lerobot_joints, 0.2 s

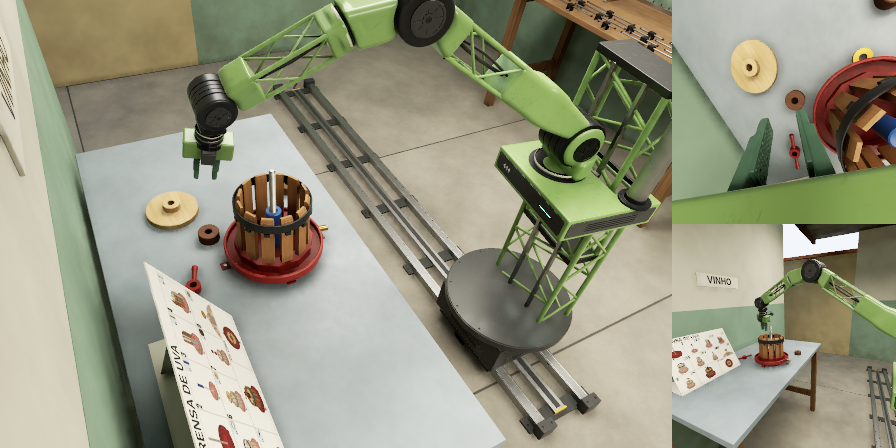R joints 1 51 66 -15 55 -75, 1090 -65 1010, 14 -22 -97, -98 11 -17, 31. Torso joints 638. Base. Camera 1133 938 1819, -26 -66 -70, -95 31 7
{"j1.pos": 0.7, "j2.pos": 51.1, "j3.pos": 66.5, "j4.pos": -15.5, "j5.pos": 55.0, "j6.pos": -75.2, "grip.pos": 30, "t1.pos": 638.3, "forward.pos": 0.0, "left.pos": 0.0, "turn_left.pos": 0.0}

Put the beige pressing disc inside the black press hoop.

{"j1.pos": 1.0, "j2.pos": 54.8, "j3.pos": 63.4, "j4.pos": -24.0, "j5.pos": 53.9, "j6.pos": -79.3, "grip.pos": 61, "t1.pos": 638.4, "forward.pos": 0.0, "left.pos": 0.1, "turn_left.pos": 0.0}
